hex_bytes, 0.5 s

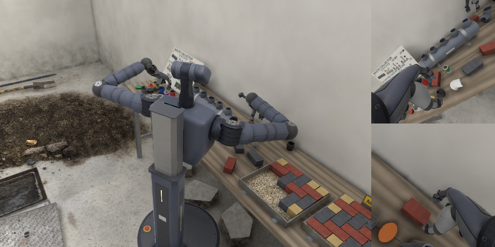R 473 997 1514, 0 100 0, 79 0 61, 66, tips 15 7 124, 24 88 126, 6 87 125, -10 40 66, -21 39 60. L -126 866 1655, 0 100 0, -83 0 -56, 54, tips 15 -12 125, 24 -81 126, 6 -81 126, -10 -40 66, -21 -39 59. Base. Camera 1875, 1 56 83, 100 -2 0

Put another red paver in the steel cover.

90781D9787FF7EE97A51780080080080080080080080080080080080080080080080080080080080080071A800800800800800800800800800800800800800800800800800800
